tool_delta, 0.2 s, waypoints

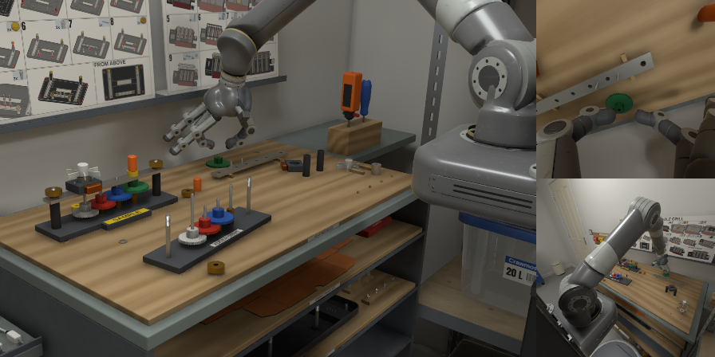R -105 424 1500, -17 95 25, -91 -6 -42, 28, tips 0 -27 158, 30 124 157, 0 24 160, -30 124 157. Base. Camera 1375, 1 32 95, 100 -4 0

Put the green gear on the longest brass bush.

R482492514498500496499t500500500i500500500m500500500r500500500
